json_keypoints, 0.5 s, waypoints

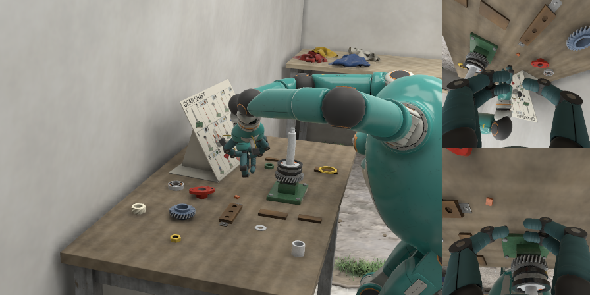R 509 38 61, -17 1 -99, 8 -100 -2, 21, tips 0 -20 129, 12 19 130, -12 19 130. L 472 232 199, 18 -56 -81, 87 47 -13, 18, tips 0 18 129, 12 -17 130, -12 -17 131. Camera 60 1807 766, 28 -91 -32, -95 -30 3
{"right": {"points": [529.6, 36.5, 178.9, 507.6, 58.3, 61.1, 510.9, 17.2, 60.1], "thumb": [0.0, -19.7, 129.4], "index": [11.5, 18.7, 130.5], "middle": [-11.5, 18.6, 130.4]}, "left": {"points": [450.0, 299.5, 295.9, 488.4, 241.4, 196.3, 455.5, 223.6, 201.2], "thumb": [0.0, 18.1, 129.5], "index": [11.5, -16.9, 130.3], "middle": [-11.5, -16.7, 131.1]}}

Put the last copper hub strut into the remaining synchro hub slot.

{"right": {"points": [541.9, 84.3, 169.7, 528.4, 108.6, 51.2, 534.5, 68.4, 49.3], "thumb": [0.0, -19.8, 129.4], "index": [11.5, 17.8, 130.5], "middle": [-11.5, 18.8, 130.4]}, "left": {"points": [449.9, 299.4, 295.9, 488.3, 241.3, 196.4, 455.4, 223.5, 201.3], "thumb": [0.0, 18.6, 129.5], "index": [11.5, -17.0, 130.2]}}
